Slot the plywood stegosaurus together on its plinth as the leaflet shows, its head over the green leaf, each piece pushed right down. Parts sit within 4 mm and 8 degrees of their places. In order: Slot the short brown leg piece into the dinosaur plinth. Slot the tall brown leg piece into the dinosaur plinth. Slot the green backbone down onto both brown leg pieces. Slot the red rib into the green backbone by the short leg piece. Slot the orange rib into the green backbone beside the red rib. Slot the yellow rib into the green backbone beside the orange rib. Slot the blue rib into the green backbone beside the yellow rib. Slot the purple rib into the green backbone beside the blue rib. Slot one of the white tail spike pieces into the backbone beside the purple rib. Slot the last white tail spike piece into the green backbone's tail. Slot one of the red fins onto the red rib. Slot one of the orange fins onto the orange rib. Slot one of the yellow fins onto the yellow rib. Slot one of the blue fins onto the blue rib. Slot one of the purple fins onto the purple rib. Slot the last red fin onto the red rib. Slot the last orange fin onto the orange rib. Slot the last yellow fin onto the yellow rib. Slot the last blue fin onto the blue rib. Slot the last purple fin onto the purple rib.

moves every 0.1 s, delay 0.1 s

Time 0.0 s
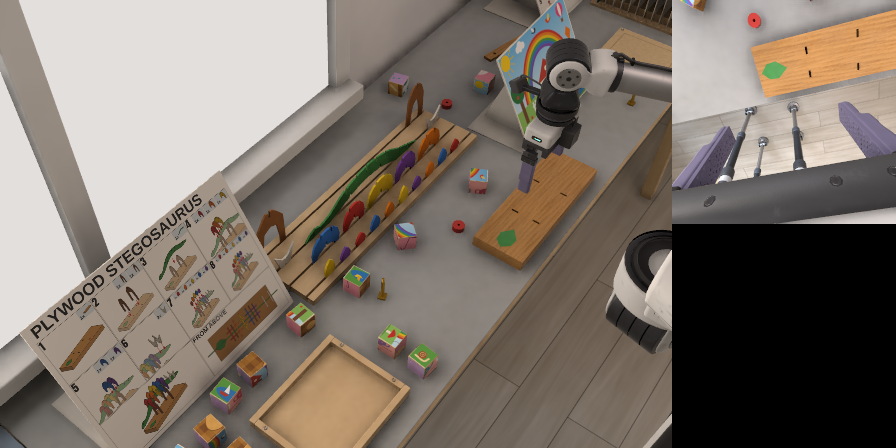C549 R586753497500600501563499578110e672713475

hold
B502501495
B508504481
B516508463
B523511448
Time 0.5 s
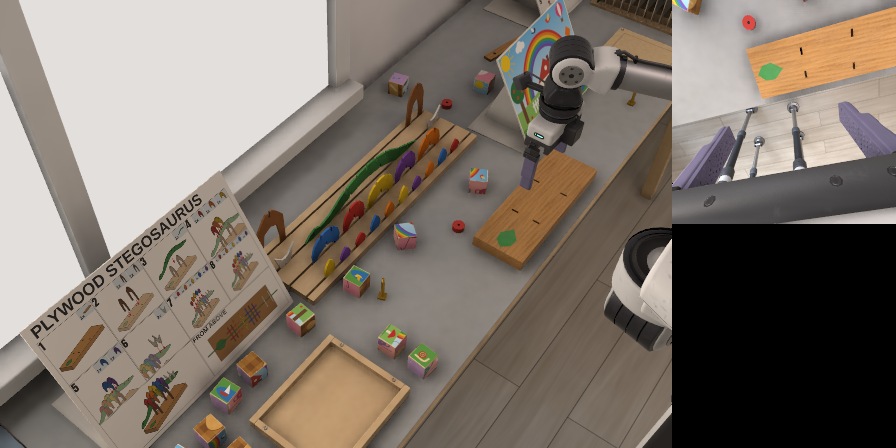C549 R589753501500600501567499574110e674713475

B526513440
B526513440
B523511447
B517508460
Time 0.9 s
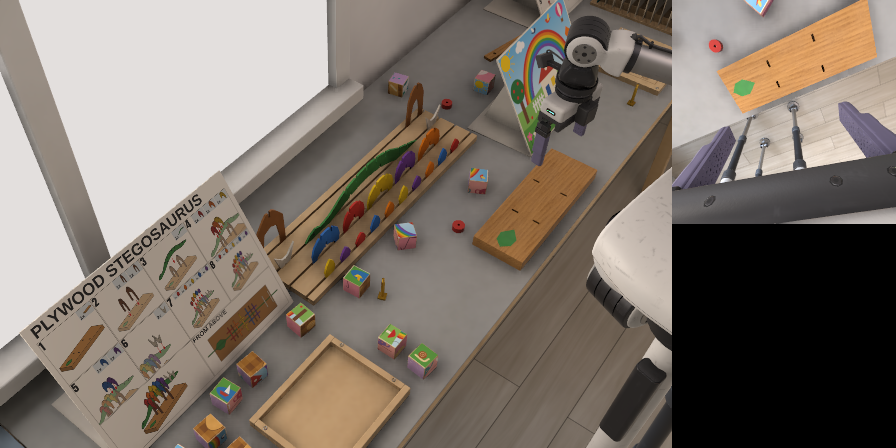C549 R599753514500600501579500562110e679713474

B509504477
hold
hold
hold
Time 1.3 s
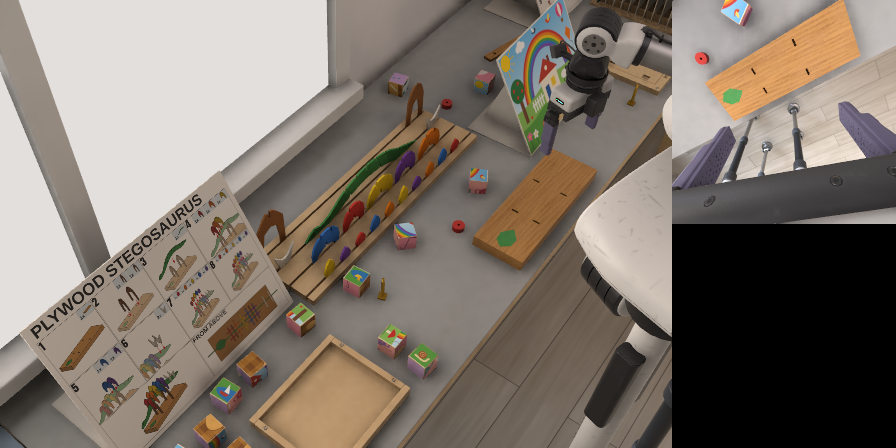C549 R603753517500600501581500559110e680713474

hold
hold
R491500510500505500460
R480500522500511500460
R471503533500517500460e473494534
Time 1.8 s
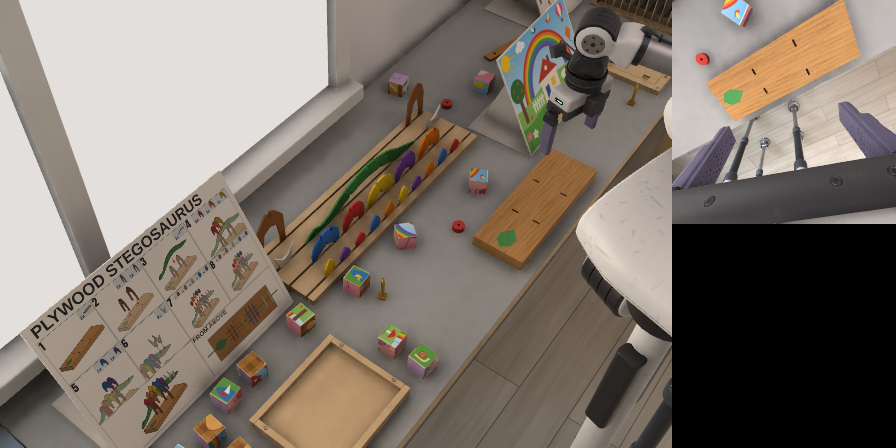C549 R600753520500600501584500554110e676711478

R466505539500520500500e468501541
R463507541500521500460e464499540
R462509542501522500460e461495535
R462509542501522500460e461504535
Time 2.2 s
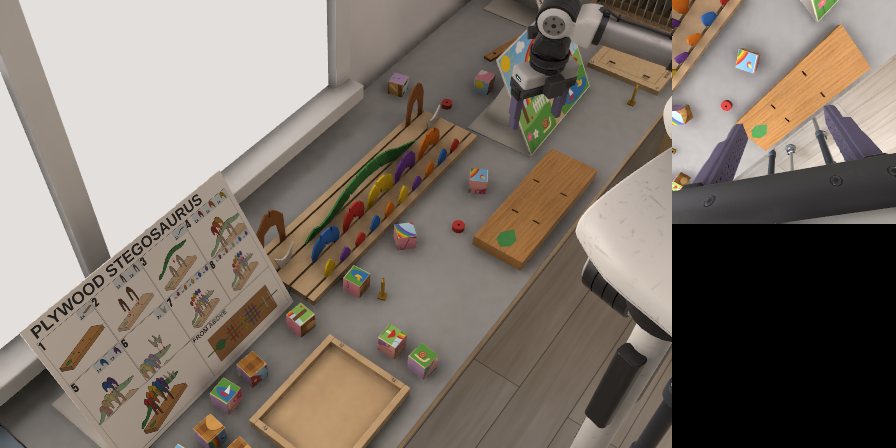C549 R586755536501600499596500528068e661710495

R462509542501522500460e460514536
R462510542501522500472e458511532
R462511541501522500500e456505526
R463511541501522501500e454504523
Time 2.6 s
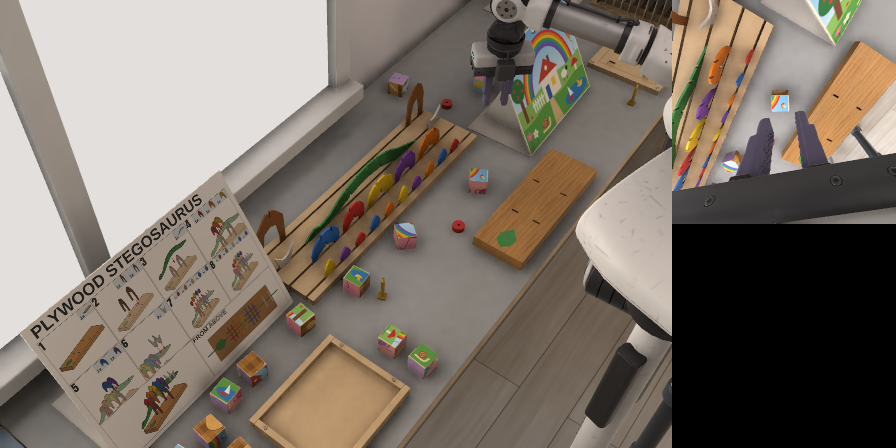C549 R568760556501600500600499492018e643714508

R463512542501521501500e452507521
R463513542501521500500e448509519
R463513542501522500500e446512516
R463514542501522500500e441514513
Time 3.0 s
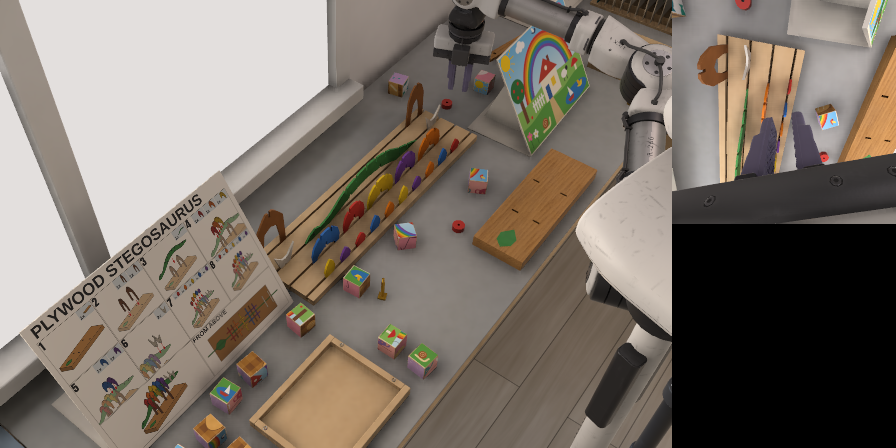C549 R554764571501600499594499465018e621718517

R464515541501520500500e437516509
R470514533501517500500
R478512524501513500500
R489507513501507500500
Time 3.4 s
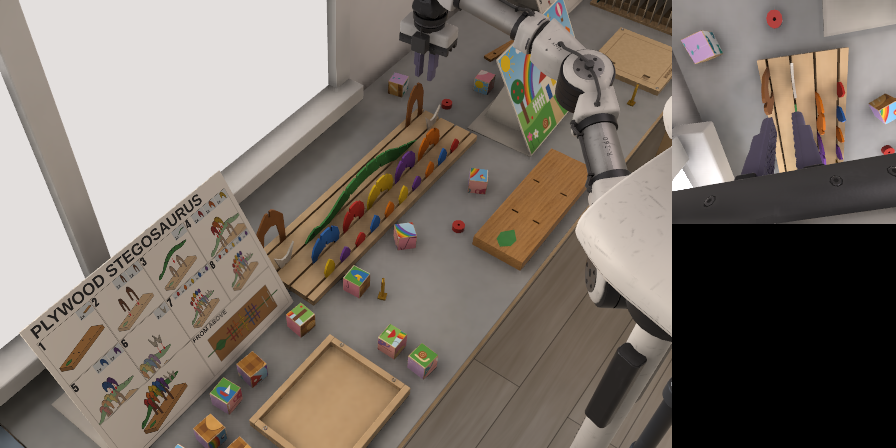C549 R540770587500600499580499440018e597724519

R497503505
hold
hold
R500513501
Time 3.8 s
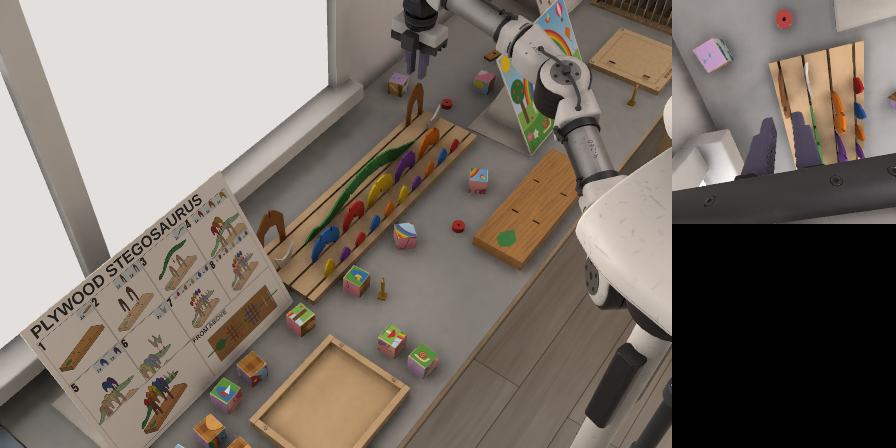C549 R539771589500600500578500438018e595725519

R501525501
R502531501500500501500
R502528501
R501520500e505506502
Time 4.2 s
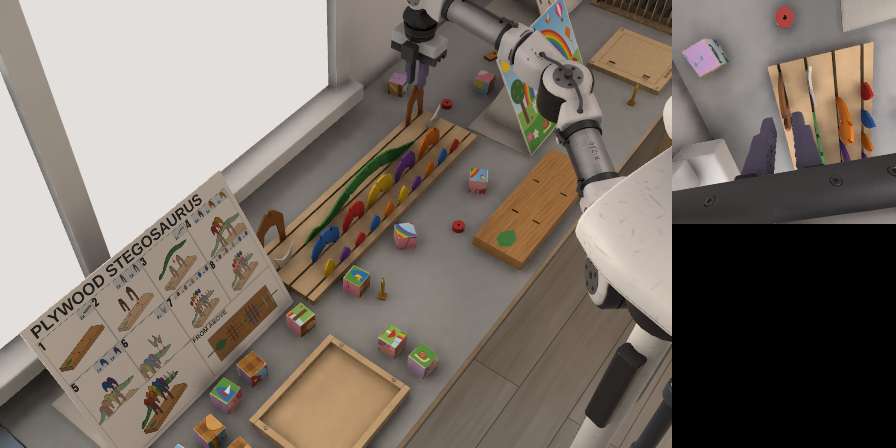C549 R539781589500600500578500438018e598731521

R500512500
hold
hold
R500500500500500500482
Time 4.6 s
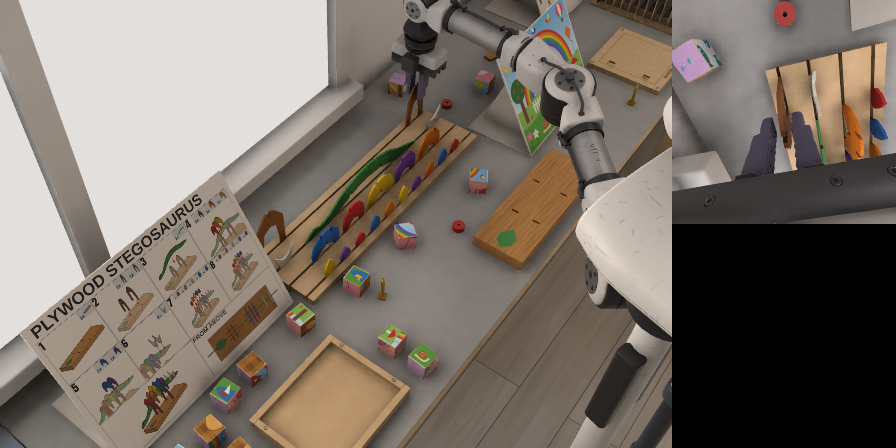C549 R539785589500600500578500438018e599731521

hold
hold
hold
hold
hold
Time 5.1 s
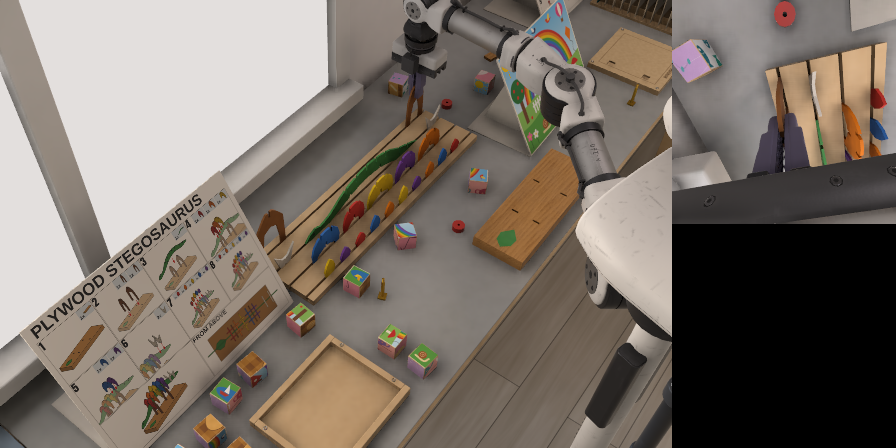C549 R539785589500600500578500437004e599731521

hold
hold
R500489500
R501477498500499500500
R509464487500492500500
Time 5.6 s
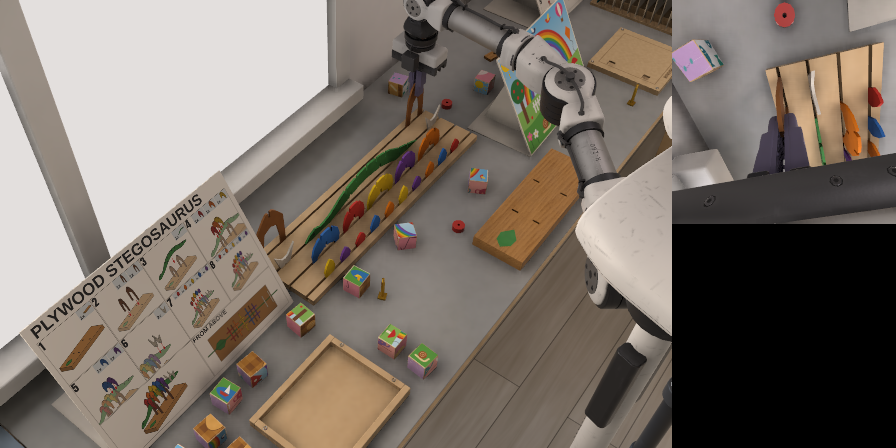C549 R539781589500600500578500438004e598729521

R519457474500484500500e539472495
R527458463500479500500e552470492
R530467456499475500500e556475488
R534483451498471500500e559484486
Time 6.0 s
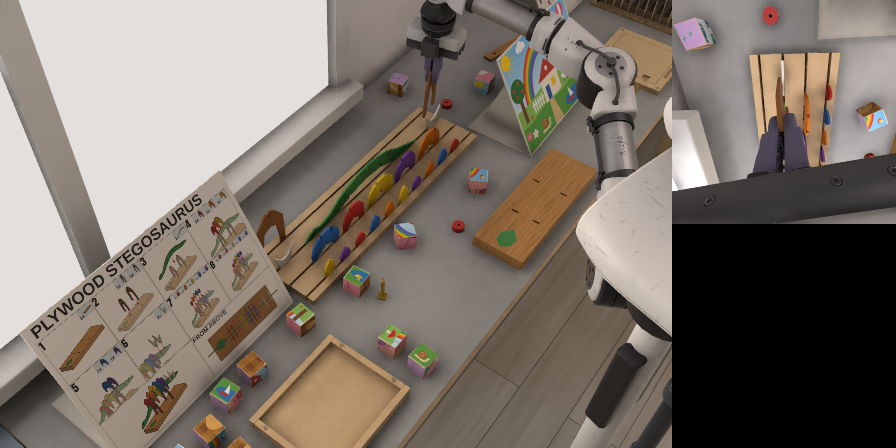C549 R551763572500600501595501468004e619718517

R536495448498470500500e560493484
R537501447499469500500e558498482
R536503446499469500500e554500479
R536504446499469500500e551504477
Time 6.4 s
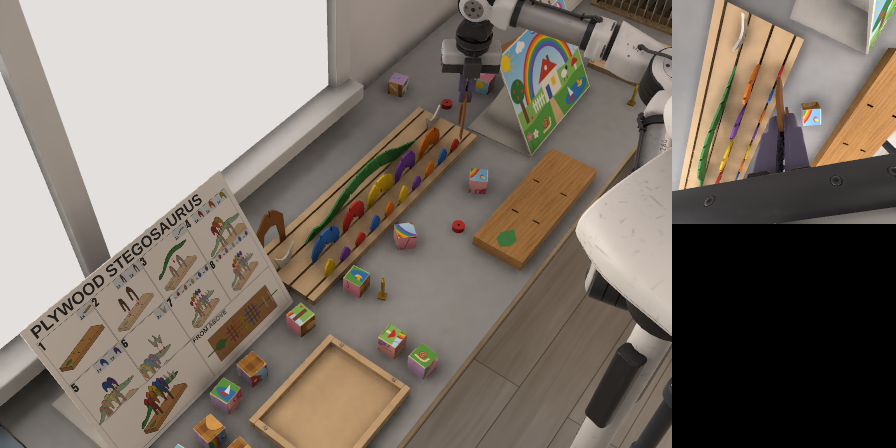C549 R564763553500600501600500507004e643716509

R536505447499469500500e548508476
R536506447499469500500e546511474
R536507447498469500500e543514473
R536511448499469499500e541519472
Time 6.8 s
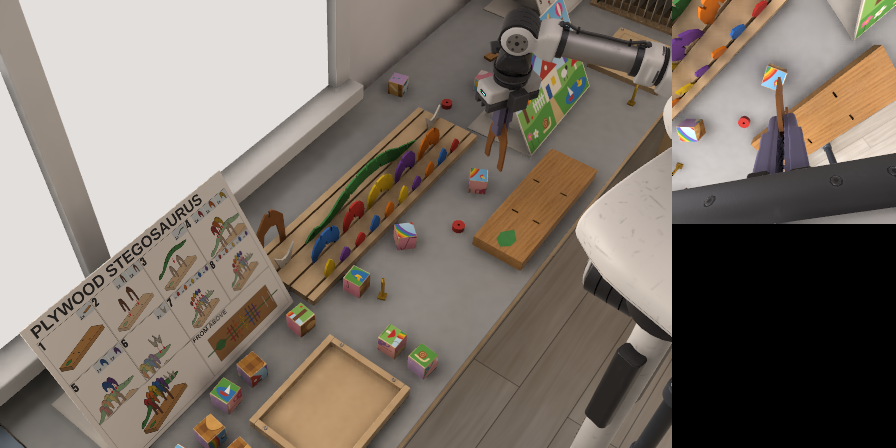C549 R579766531499600501586500550004e663720498

R534516451499471500500e538522471
R527519460499477500500
R518519472499484500500
R509513486499491500500
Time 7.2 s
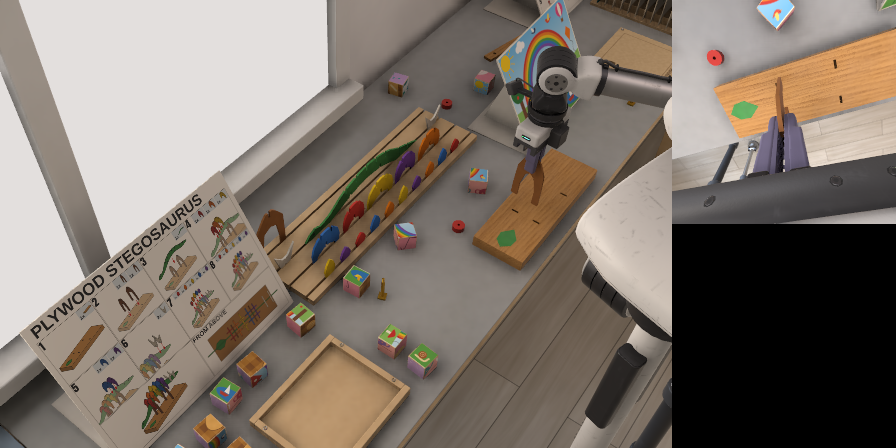C549 R590773514500600500565500576004e676729488

R503505495
hold
hold
R500504501
R499507502
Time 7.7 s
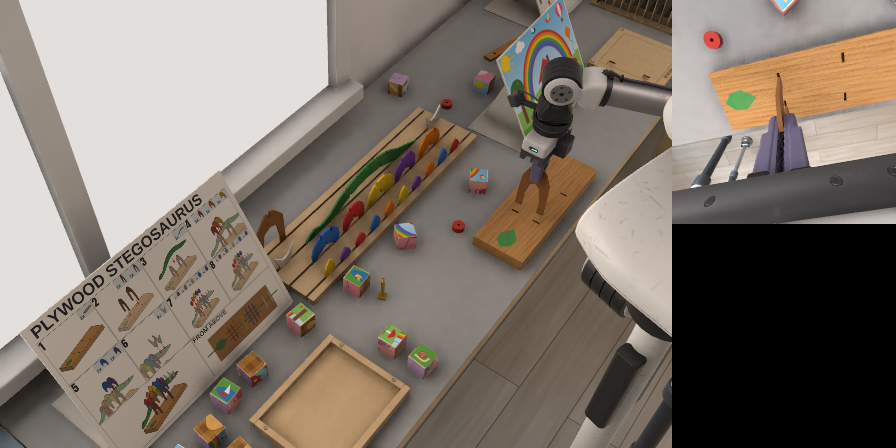C549 R591774513500600500563500578004e677730487

R499510501
R500510500501500499500
R500507500
hold
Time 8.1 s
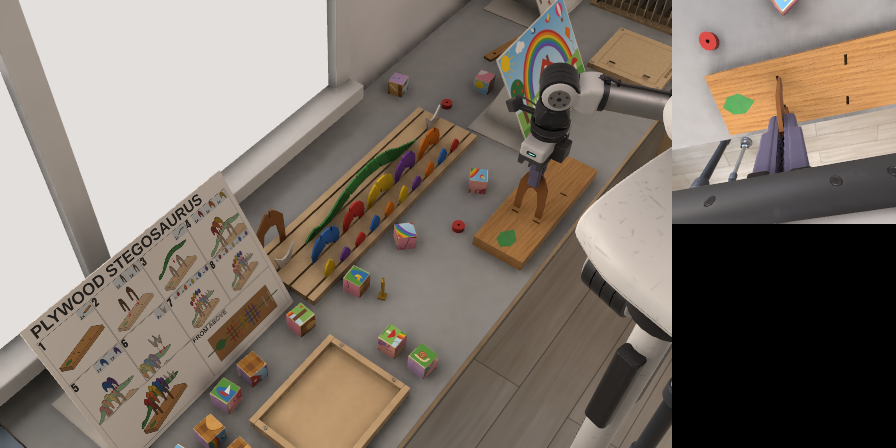C549 R591779513501600500562499578004e677732488

hold
hold
R500501500
R499503499
R498504498
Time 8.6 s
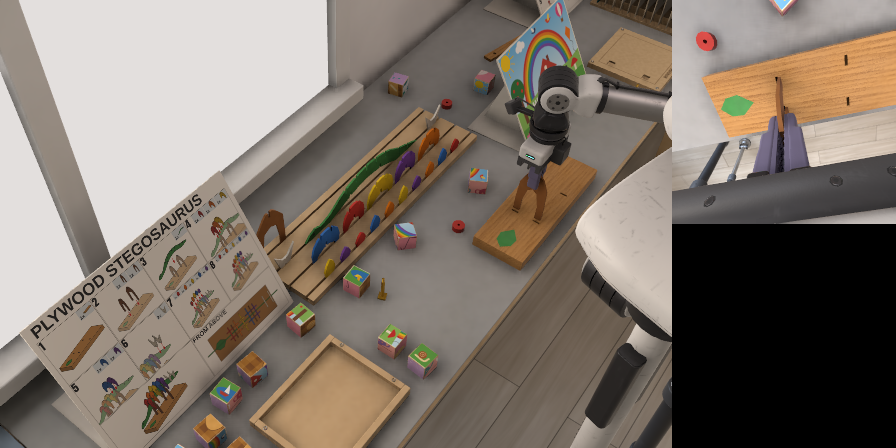C549 R591780513501600500563499578004e677732488

R498503498
R499502499
R499501498
hold
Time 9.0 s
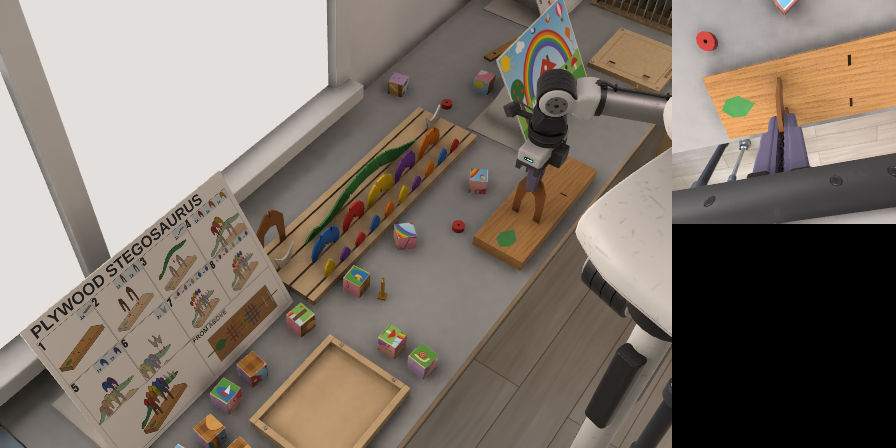C549 R590780512501600501563499578004e677732488

R500501499
R502502501
R500502500
R498502499
